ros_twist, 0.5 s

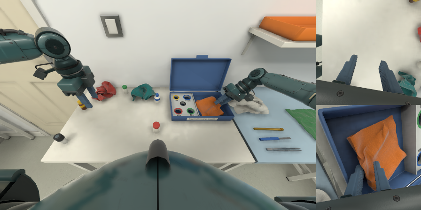R 528 -352 36, 1 51 -86, 0 86 51, 22. L 409 266 183, 0 0 -100, 100 0 0, 44. Base. Head 0 48. Camera 108 0 488, 67 0 -74, 0 -100 0

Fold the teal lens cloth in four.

right_twist: {linear: {x: 0.002, y: -0.050, z: 0.070}, angular: {x: -0.04, y: 0.00, z: 0.00}}
right_gripper: {position: 0.022}
left_twist: {linear: {x: 0.000, y: 0.000, z: 0.000}, angular: {x: 0.00, y: 0.00, z: 0.00}}
left_gripper: {position: 0.045}
cmd_vel: {linear: {x: 0.000, y: 0.000}, angular: {z: 0.000}}
head: {pan: 0.00, tilt: 0.00}
